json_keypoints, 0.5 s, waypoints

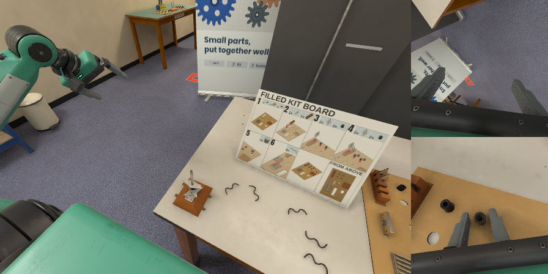R 734 -548 804, 63 33 -70, 47 -88 0, 32. L 490 549 1096, 65 -6 -76, -53 67 -51, 110. Base. Camera 129 34 1385, 65 30 -70, 42 -91 0
{"right": {"points": [658.4, -587.4, 887.6, 722.1, -524.7, 803.5, 746.2, -570.3, 803.6]}, "left": {"points": [412.1, 556.1, 1186.7, 455.2, 592.5, 1062.5, 524.8, 505.1, 1128.9]}, "base": [0.0, 0.0, 0.000]}

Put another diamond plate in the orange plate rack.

{"right": {"points": [635.2, -578.0, 998.0, 696.2, -514.5, 912.4, 723.2, -558.5, 914.6]}, "left": {"points": [412.2, 556.1, 1186.7, 455.3, 592.4, 1062.5, 524.8, 505.0, 1129.0]}, "base": [0.1, 0.2, 0.000]}
